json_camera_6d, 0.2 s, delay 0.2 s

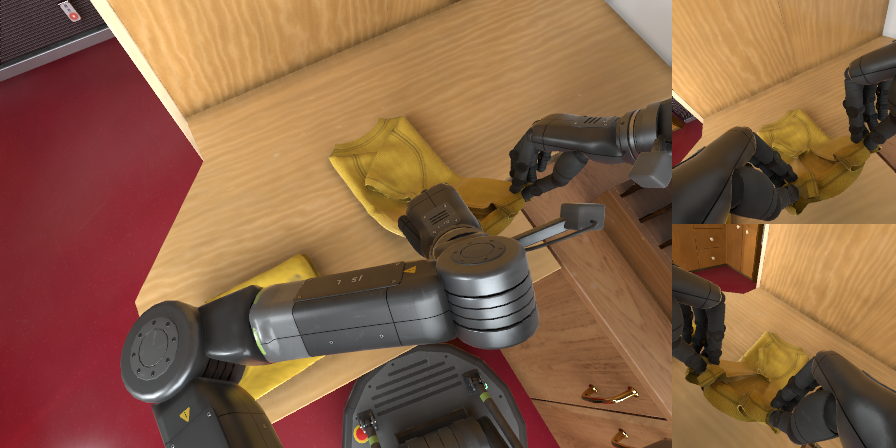R 256 -53 563, -17 55 82, -64 -69 33, 0, tips 15 36 125, 21 50 126, 4 52 126, -13 47 122, -27 49 109. L 157 7 545, 34 25 91, 42 83 -38, 0, tips 16 -37 125, 22 -51 126, 5 -50 125, -12 -47 122, -28 -49 110. Base. Camera 1532, -3 -34 -94
{"right": {"position": [0.256, -0.053, 0.563], "rotation": [-0.746, 0.470, -0.472, -0.645, -0.688, 0.333], "gripper": 0.000, "thumb": [0.015, 0.036, 0.125], "index": [0.021, 0.050, 0.126], "middle": [0.004, 0.052, 0.126], "ring": [-0.013, 0.047, 0.122], "little": [-0.027, 0.049, 0.109]}, "left": {"position": [0.157, 0.007, 0.545], "rotation": [0.843, -0.508, -0.175, 0.419, 0.825, -0.378], "gripper": 0.000, "thumb": [0.016, -0.037, 0.125], "index": [0.022, -0.051, 0.126], "middle": [0.005, -0.050, 0.125], "ring": [-0.012, -0.047, 0.122], "little": [-0.028, -0.049, 0.110]}, "base": [0.000, 0.000, 0.000]}

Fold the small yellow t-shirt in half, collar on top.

{"right": {"position": [0.237, -0.079, 0.574], "rotation": [-0.775, 0.419, -0.473, -0.611, -0.688, 0.391], "gripper": 0.000, "thumb": [0.019, 0.070, 0.110], "index": [0.019, 0.033, 0.118], "middle": [0.005, 0.044, 0.121], "ring": [-0.013, 0.047, 0.122], "little": [-0.027, 0.049, 0.109]}, "left": {"position": [0.137, -0.019, 0.556], "rotation": [0.811, -0.557, -0.181, 0.444, 0.786, -0.430], "gripper": 0.000, "thumb": [0.019, -0.068, 0.110], "index": [0.019, -0.034, 0.118], "middle": [0.005, -0.042, 0.121], "ring": [-0.012, -0.048, 0.122], "little": [-0.028, -0.049, 0.109]}, "base": [0.000, 0.000, 0.000]}
